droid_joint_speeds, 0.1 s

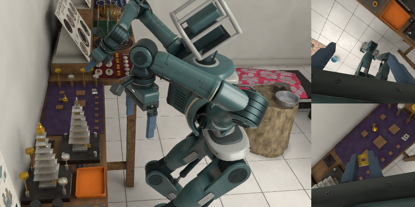R joints 132 30 -105 111 -90 91 107, 472 -132 240, 55 -24 -80, -49 -86 -9, 21. L joints 3 127 27 97 -49 109 -136, 323 383 337, 2 3 -100, 37 -93 -2, 110. Torso joints 266. Base. Camera 423 1172 923, -15 -82 -55, -99 14 6

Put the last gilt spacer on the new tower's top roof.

[-0.07, -0.51, 0.20, -0.26, -0.16, -0.20, -0.38, 1.00, 0.00, 0.00, 0.00, 0.01, 0.00, 0.00, 0.00, 0.00, 0.002, 0.000, 0.000, 0.00]
